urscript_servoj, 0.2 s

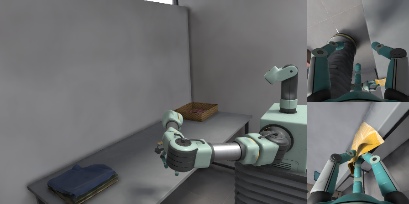R joints -21 0 4 125 -154 18 -33, 453 -215 786, 100 7 2, 2 0 -100, 1, tips 0 -12 148, 5 4 149, -6 4 149. L joints 105 59 -94 115 -118 116 28, 427 302 936, 0 0 -100, 98 18 0, 76, tips 0 46 147, 40 -23 147, -41 -23 147. Torso joints 270. Base. Camera -118 1079 1492, 62 -75 -24, -78 -62 -8
servoj([-0.3597, -0.0023, 0.0637, 2.1819, -2.6818, 0.3071, -0.5734]) # right
rq_move(253) # right
set_thumb([0.000, -0.012, 0.148]) # right
set_index([0.005, 0.004, 0.149]) # right
set_middle([-0.006, 0.004, 0.149]) # right
servoj([1.8315, 1.0337, -1.6462, 2.0157, -2.0593, 2.0168, 0.4893]) # left
rq_move(118) # left
set_thumb([0.000, 0.046, 0.147]) # left
set_index([0.040, -0.023, 0.147]) # left
set_middle([-0.041, -0.023, 0.147]) # left
set_torso([0.270])
set_base([0.000, 0.000, 0.0000])

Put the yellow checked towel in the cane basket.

rq_move(156) # right
set_thumb([0.000, 0.026, 0.120]) # right
set_index([-0.036, -0.020, 0.102]) # right
set_middle([0.034, -0.020, 0.103]) # right
set_middle([-0.040, -0.023, 0.147]) # left
set_base([0.000, 0.000, -0.0001])
